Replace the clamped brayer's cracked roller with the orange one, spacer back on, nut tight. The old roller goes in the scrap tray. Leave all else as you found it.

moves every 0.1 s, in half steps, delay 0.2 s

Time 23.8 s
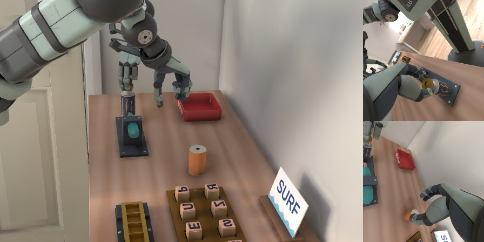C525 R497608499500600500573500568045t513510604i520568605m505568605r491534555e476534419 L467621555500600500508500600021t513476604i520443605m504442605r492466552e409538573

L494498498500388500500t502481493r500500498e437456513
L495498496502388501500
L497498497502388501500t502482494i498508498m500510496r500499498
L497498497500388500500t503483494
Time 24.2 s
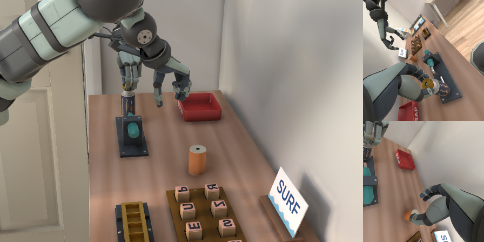C525 R497608499500600500573500568045t513510604i520568605m505568605r491534555e476534419 L467621554500600500436500577022t512477604i520443605m505442605r492466550e397528574

L498498496500388500500t503484495
L498498496502388501500i499508498r500499499e527468429
L500500497503392500500t502483494i499509497e541490441
L500500497503392500500t502481493m499511496e554510451
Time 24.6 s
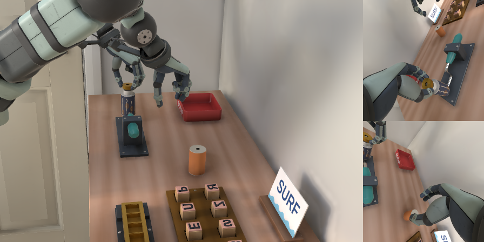C525 R497608499500600500573500568045t513510604i520568605m505568605r491534555e476534419 L467621554500600500400500504022t513477604i520442605m505442605r492465548e397520564

L501498498500390500500r499499499
L501496498500388500500t503476491i498511497m499513495
L501496498503386500500t503474490i498512497m500513495e568530411
L500498500503400500500t502485496i499507499m500507498
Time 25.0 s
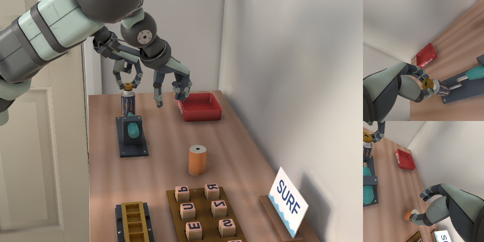C525 R497608499500600500573500568045t513510604i520568605m505568605r491534555e476534419 L467621554499600499428499431022t513477604i520443604m505443604r491464547e409522548

L500498500501422498500t500499500i500501500m500501500r501500500
L500498500500450500500t501501500i500499500m500499500
L500498500500476500500
L498498499500502500500t501500499i500498499m500499499
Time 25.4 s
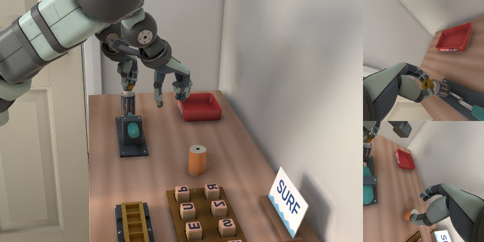C525 R497608499500600500573500568045t513510604i520568605m505568605r491534555e476534419 L468621554500600501485501401024t512479604i520443605m504442605r491464547e418529538

L496498499500530500500t501500500
L494498501498558499500t501504500i500495500m500496500
L494500501497586500500t500507500i500494501m501493500r500501504
L494500501499604502500
